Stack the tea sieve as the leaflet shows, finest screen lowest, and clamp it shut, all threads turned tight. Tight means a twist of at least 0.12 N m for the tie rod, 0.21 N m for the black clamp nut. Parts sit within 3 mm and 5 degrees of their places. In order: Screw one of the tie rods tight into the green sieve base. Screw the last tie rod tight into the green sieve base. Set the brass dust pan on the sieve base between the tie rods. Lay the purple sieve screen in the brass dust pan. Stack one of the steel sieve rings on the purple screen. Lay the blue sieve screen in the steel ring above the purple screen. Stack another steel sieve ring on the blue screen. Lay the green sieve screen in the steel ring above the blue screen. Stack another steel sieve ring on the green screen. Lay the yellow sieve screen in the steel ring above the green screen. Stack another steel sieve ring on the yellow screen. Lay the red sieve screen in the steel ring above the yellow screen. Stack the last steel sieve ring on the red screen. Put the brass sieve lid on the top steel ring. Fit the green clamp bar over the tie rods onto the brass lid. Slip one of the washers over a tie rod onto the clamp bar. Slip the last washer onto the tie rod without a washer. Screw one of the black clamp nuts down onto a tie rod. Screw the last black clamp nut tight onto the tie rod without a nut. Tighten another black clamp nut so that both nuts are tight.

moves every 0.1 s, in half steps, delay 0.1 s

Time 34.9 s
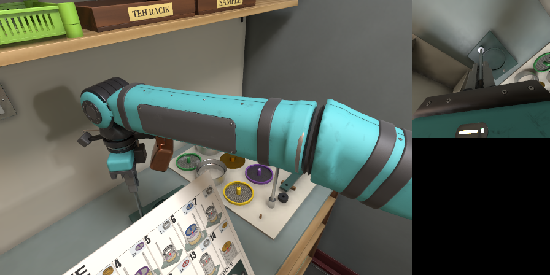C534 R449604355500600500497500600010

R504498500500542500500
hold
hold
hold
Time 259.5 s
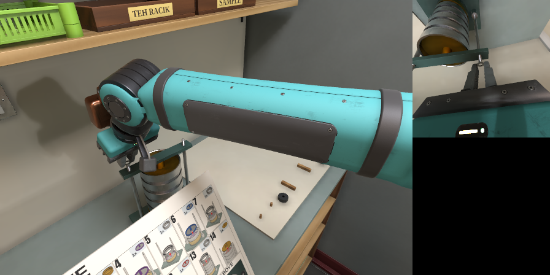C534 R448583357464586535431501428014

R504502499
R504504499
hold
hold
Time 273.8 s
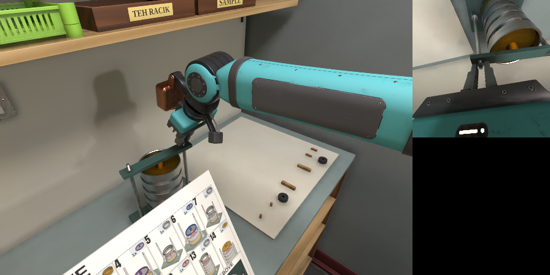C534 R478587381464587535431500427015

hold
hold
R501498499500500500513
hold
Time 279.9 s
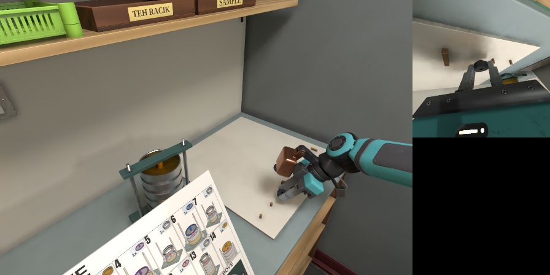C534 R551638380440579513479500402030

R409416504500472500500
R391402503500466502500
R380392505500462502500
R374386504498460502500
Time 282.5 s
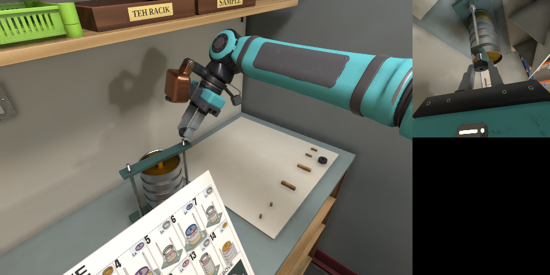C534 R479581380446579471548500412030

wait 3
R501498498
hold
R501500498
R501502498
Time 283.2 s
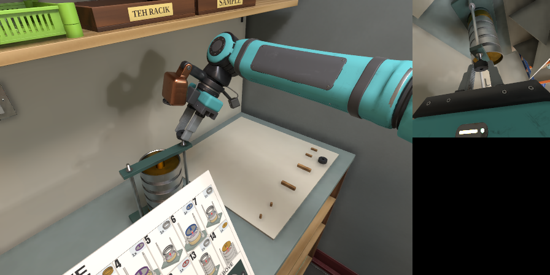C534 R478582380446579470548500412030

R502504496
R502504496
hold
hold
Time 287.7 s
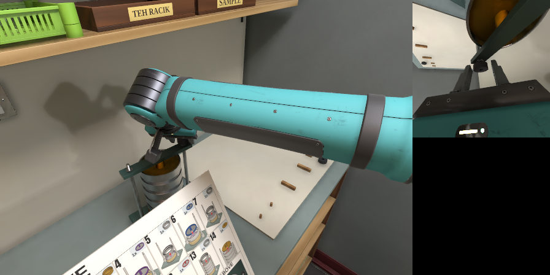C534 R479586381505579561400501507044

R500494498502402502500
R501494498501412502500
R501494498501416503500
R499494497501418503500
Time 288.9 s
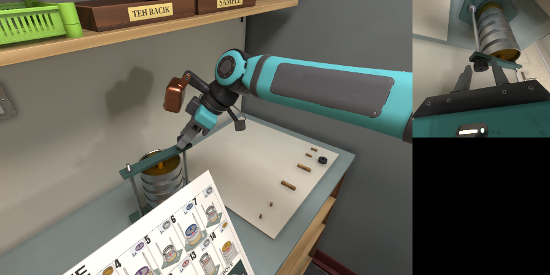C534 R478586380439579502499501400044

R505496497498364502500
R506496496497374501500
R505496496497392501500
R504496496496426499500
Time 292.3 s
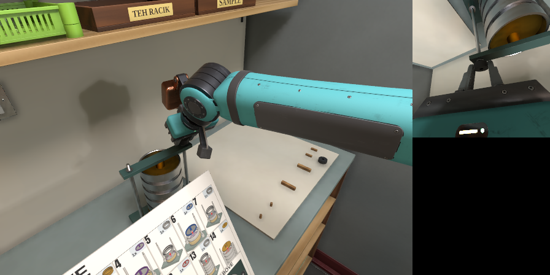C534 R479586381471579554412500453030

R507498498500612500500
R507498497500624498500
R506498496500634500500
R505498495500640500500
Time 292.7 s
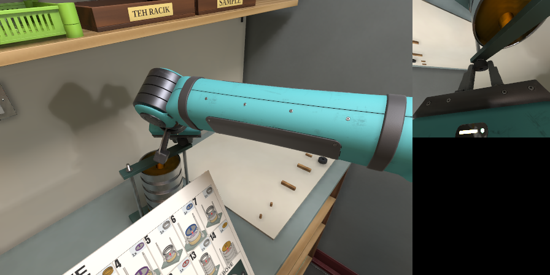C534 R480586381509579561401500514030

R505498496502632499500
R504498495502614499500
R504498496501584499500
R502498497500548500500
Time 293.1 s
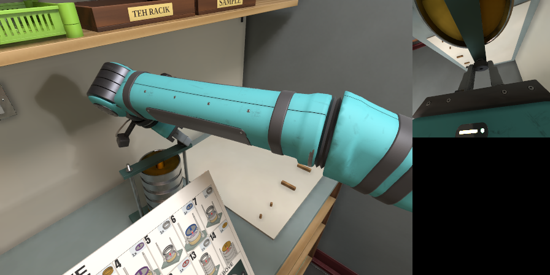C534 R480586381549579538439500579030

R501498498500508500514
R501498498500470500500
R500498500500432500500
R502496501499398502500
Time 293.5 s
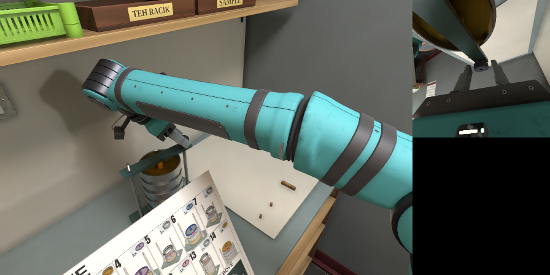C534 R480586380554578530450500587044

R500496503499376502500
R499496501500364503500
R498496501501364502500
R497498499501372502500
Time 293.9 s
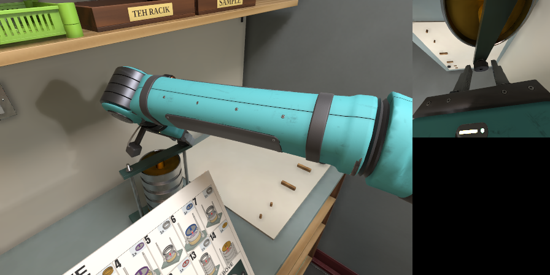C534 R480586381525579556408501539044

R498496498500382502500
R498496498500394504500
R498494498501404504500
R501494498501412504500
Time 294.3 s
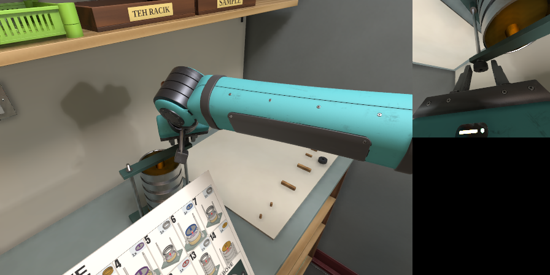C534 R479586381483580558405501469044

R501494498501416503500
R501496498501418503500
R500496497500418503500
R500496497500418503500
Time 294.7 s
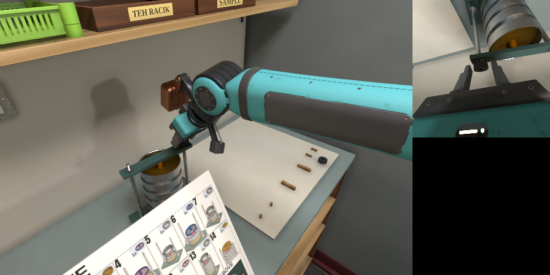C534 R479586381456579542432501427044

R499496496498414501500
R500496496498408501500
R500498496498400501500
R501498496499388502500
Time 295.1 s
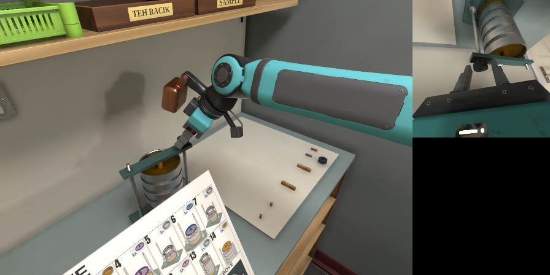C534 R478586380441580516475501403044

R502498496498376502500
R502498494498368502500
R505498495496368499500
R504498495496382498500
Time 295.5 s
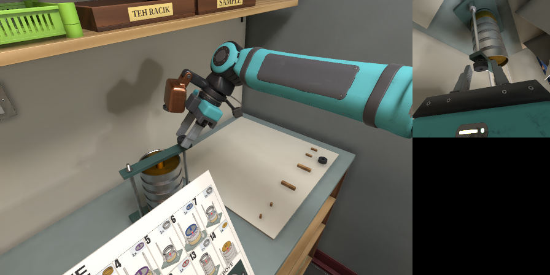C534 R478586379445579475543501410044

R505496496496404499500
R504496496497440500500
hold
hold
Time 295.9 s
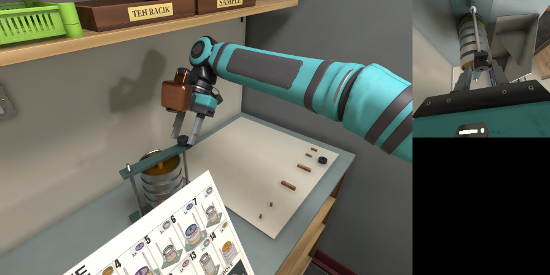C534 R479586379468579448586501449044

hold
hold
R500498500499498498500
R500498500499498498477
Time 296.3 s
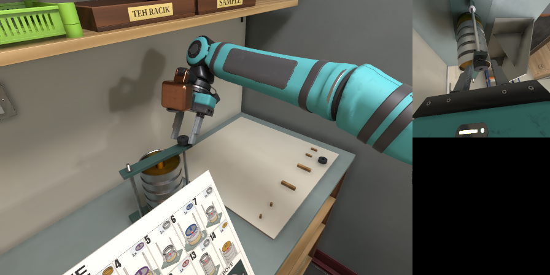C534 R479586379471579446588500452044

hold
hold
hold
R502498499500504500500
R500498500500526500500
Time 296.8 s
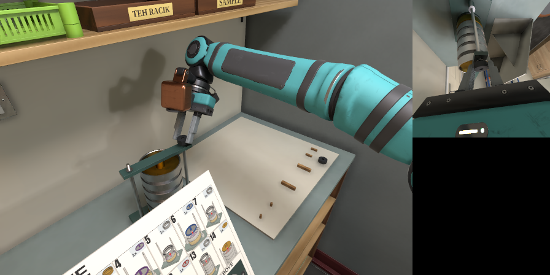C534 R479586379472579445588499453030

R500498500500556500500
R498500501500592500500
R500500503502618499500
R498500504501630499500
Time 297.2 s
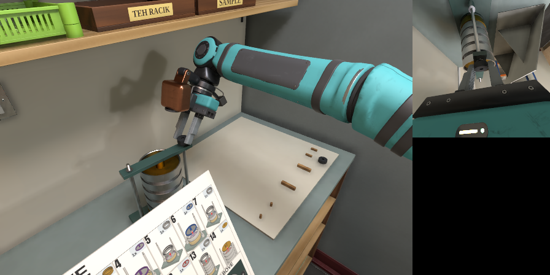C534 R478586379458579455573499432030

R499500504501634498500
R501500503502624501500
R501500502501612502500
R502498502502600502500
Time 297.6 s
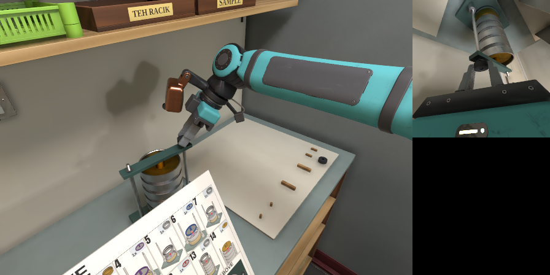C534 R478586380440580496505500400030

R502498502500592502500
R502498501500586500500
R503498501500584500500
R503498501502582499500
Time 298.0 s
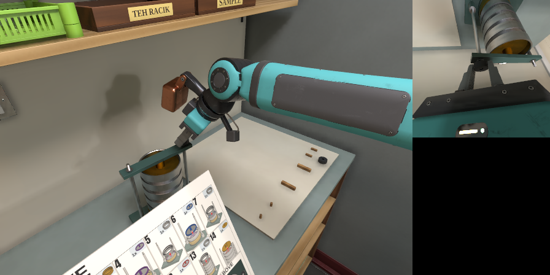C534 R478586381447579530451500413030

R503498500503582500500
R503498500503582500500
R506500499500584500500
R504500500500594500500
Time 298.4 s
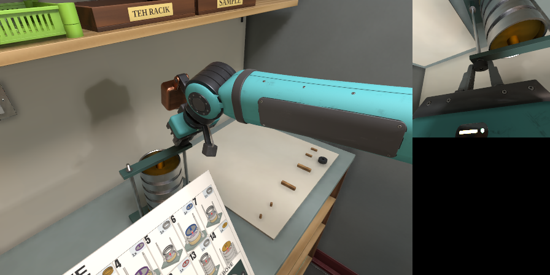C534 R479586381467579551416500446030

R504500500500602500500
R504500499501616498500
R506500499500626498500
R506500498500636498500
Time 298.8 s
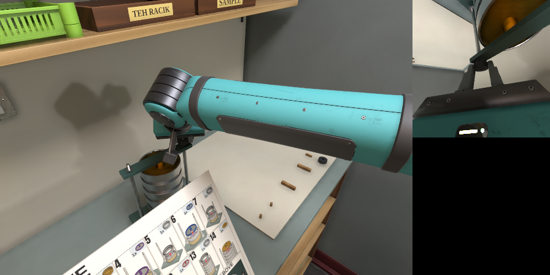C534 R479586381501579561400500501030

R505500497502638498500
R505500496502626499500
R504500495502608499500
R501500496500572500500
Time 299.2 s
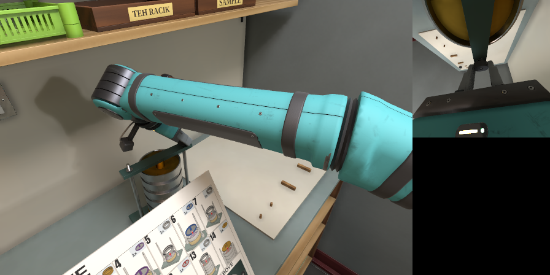C534 R480586381545579543430501571030

R501500498500538500514
R501500498500494500500
R500500500499458502500
R502496501499420502500
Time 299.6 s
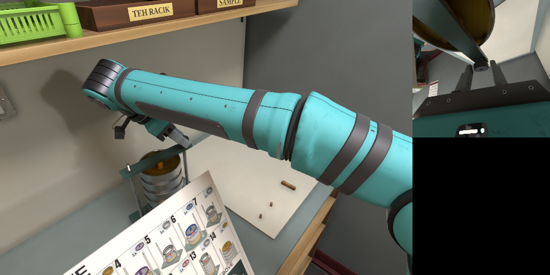C534 R480586381556578528454501589044

R502494501499390502500
R499496502499370502500
R499496501499362501500
R497496499499366503500
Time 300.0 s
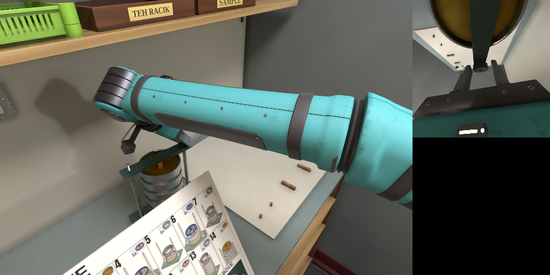C534 R480587381533579552414502551044

R499496498501374504500
R497494496501384504500
R500494498502398504500
R498494498501408504500
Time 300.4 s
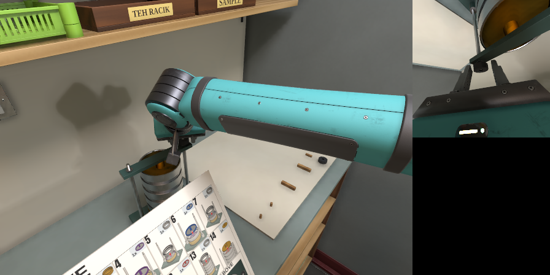C534 R479587381488580559402502479044

R501496498501416503500
R499494497499416502500
R500496497499418502500
R500496497499418501500
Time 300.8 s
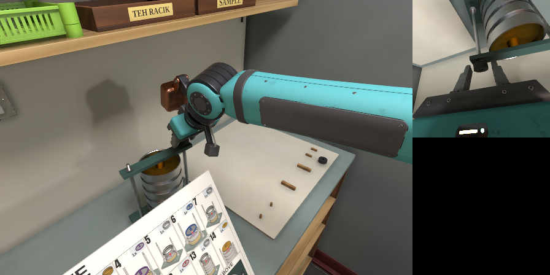C534 R478587381460580545426501433044

R502496496500416503500
R502496496499410503500
R501496497499406503500
R501496496498398501500
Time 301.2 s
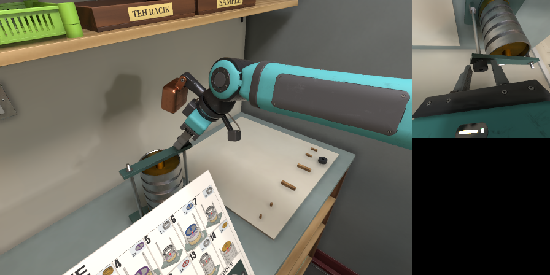C534 R478586380443580521467501406044

R501496496496386501500
R502496494496372500500
R503498494496364502500
R504496495497370501500
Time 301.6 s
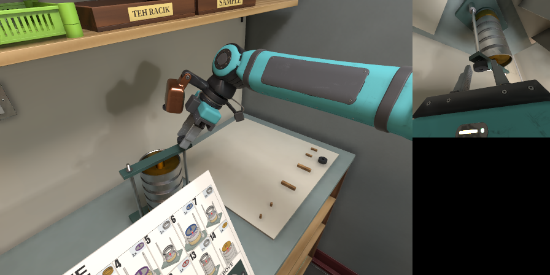C534 R478586380442580482530500404044

R505496496497386501500
R505496497496414499500
R505496496496450498500
hold
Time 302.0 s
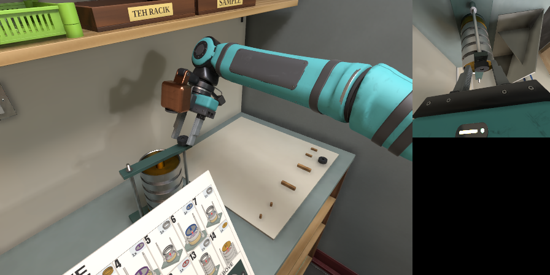C534 R479586379466580450583500445044

hold
hold
hold
hold
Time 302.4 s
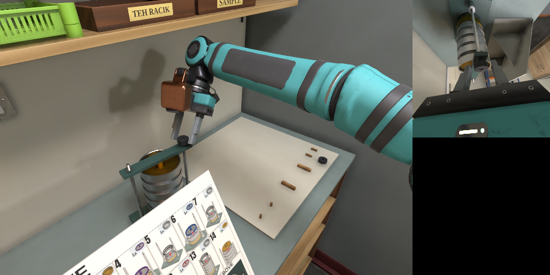C534 R479586379472579446588499453044

R502498499499500503500
R504498498500500504477
hold
hold
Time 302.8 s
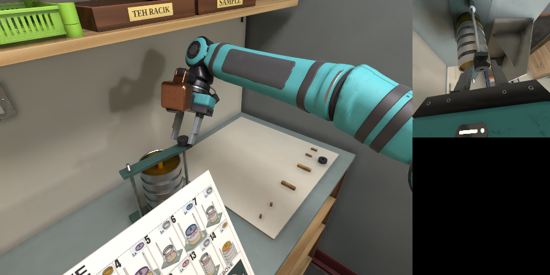C534 R479586379471579445588500453032

hold
R502496499500504500500
R500496500500526500500
R500496500500556500500
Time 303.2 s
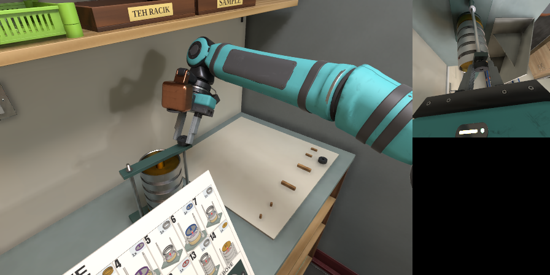C534 R479586379470578446588500452030

R498498501500592500500
R500498503500616500500
R500498503500630500500
R500498503500632500500
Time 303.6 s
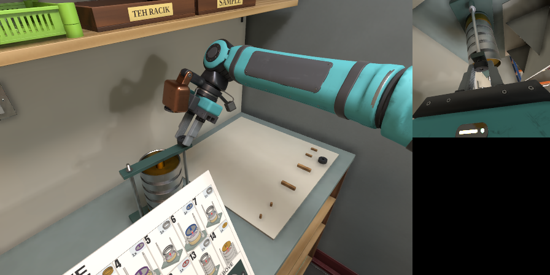C534 R478586379447579468551500414030

R501498503500624500500
R501498502500612502500
R502498502500600502500
R502498502500592502500
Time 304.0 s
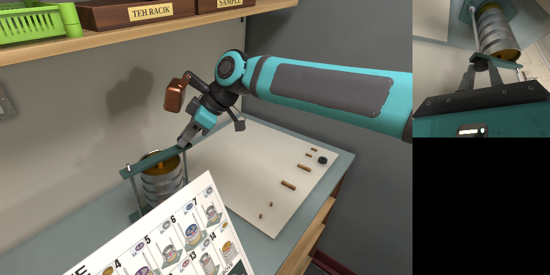C534 R478586380439579511482500402030

R502498501500586500500
R503498501500582500500
R503498501500580500500
R503498500500580500500
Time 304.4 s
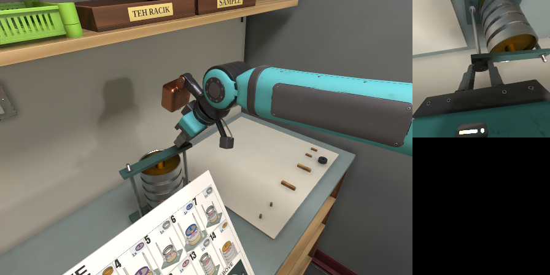C534 R479586381452579539437500423030

R503498500500582500500
R504498501500584500500
R504498501500592500500
R504498500500598500500
